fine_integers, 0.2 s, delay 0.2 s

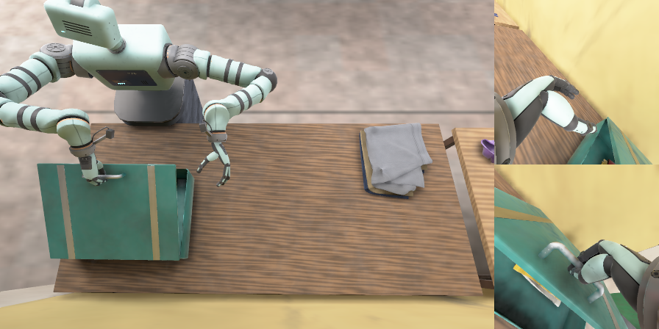R 536 7 307, 1 0 -100, 100 1 1, 0, tips 12 41 101, 18 43 105, 5 41 103. L 533 350 312, 74 -57 -35, -51 -82 24, 63, tips 13 -2 105, 18 -77 105, 3 -78 105. Base. Camera 778 481 1135, -33 -1 -94, -1 100 -1
53574,698,30690,22117,22264,90,0,1250,4066,10146,1805,4318,10453,486,4136,10314,53335,34987,31185,21924,-4331,13890,6318,1327,-162,10474,1780,-7719,10523,332,-7760,10545,0,0,0

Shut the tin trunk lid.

53156,678,29817,22154,22287,33,0,1750,6570,8497,1596,2526,9487,386,3435,9914,53411,34941,31170,21931,-4331,13884,6340,1309,-154,10475,1748,-7684,10566,335,-7779,10546,9,-22,-2
